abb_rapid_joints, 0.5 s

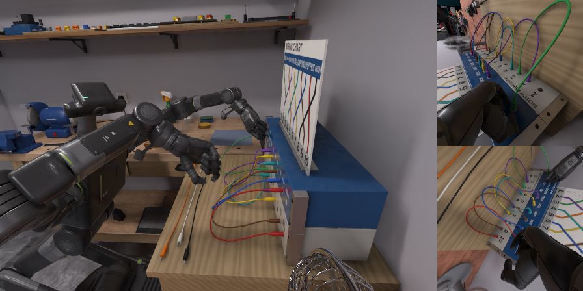R joints 152 46 -104 113 82 -77 -15, 541 -217 196, 56 -61 -56, 54 78 -31, 12, tips 17 28 106, 17 66 108, 7 44 74, -10 41 66, -22 39 59. L joints 127 42 -95 71 108 -56 -88, 722 231 150, 81 16 -57, 3 95 31, 10, tips 18 -30 107, 18 -65 108, 6 -43 74, -10 -40 66, -21 -39 59. Torso joints 136. Base. Camera 612 -694 513, -9 91 -41, 100 8 -4
T_ROB_R: MoveAbsJ [152.4,46.1,-104.0,112.7,81.6,-76.9,-14.7], vmax, fine, tool0;
T_ROB_R: g_MoveTo 11.8;
T_ROB_R: Set_thumb [17.3,28.0,106.3];
T_ROB_R: Set_index [17.3,65.8,108.2];
T_ROB_R: Set_middle [6.6,43.6,73.8];
T_ROB_R: Set_ring [-9.6,40.5,65.5];
T_ROB_R: Set_little [-21.6,39.3,59.1];
T_ROB_L: MoveAbsJ [127.5,41.7,-95.2,71.3,107.9,-55.5,-88.5], vmax, fine, tool0;
T_ROB_L: g_MoveTo 9.6;
T_ROB_L: Set_thumb [17.8,-29.5,106.6];
T_ROB_L: Set_index [17.5,-64.9,107.7];
T_ROB_L: Set_middle [6.3,-43.3,74.1];
T_ROB_L: Set_ring [-9.7,-40.1,66.2];
T_ROB_L: Set_little [-20.9,-39.4,59.4];
Set_torso [135.6];
Set_base [0.0,0.0,0.0];

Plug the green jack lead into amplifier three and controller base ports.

T_ROB_R: MoveAbsJ [152.1,46.1,-104.2,112.8,81.4,-76.8,-14.6], vmax, fine, tool0;
T_ROB_R: g_MoveTo 11.9;
T_ROB_R: Set_index [17.2,65.6,108.2];
T_ROB_R: Set_middle [6.5,43.7,74.0];
T_ROB_R: Set_ring [-9.6,40.9,65.8];
T_ROB_R: Set_little [-21.3,38.6,58.4];
T_ROB_L: MoveAbsJ [127.1,48.8,-97.3,84.4,101.0,-44.6,-84.9], vmax, fine, tool0;
T_ROB_L: g_MoveTo 9.5;
T_ROB_L: Set_thumb [17.6,-28.9,107.2];
T_ROB_L: Set_index [17.5,-64.6,107.7];
T_ROB_L: Set_middle [6.3,-43.3,74.2];
T_ROB_L: Set_ring [-9.8,-40.7,66.1];
T_ROB_L: Set_little [-20.6,-39.4,59.5];
Set_torso [136.5];
Set_base [0.2,0.0,0.0];
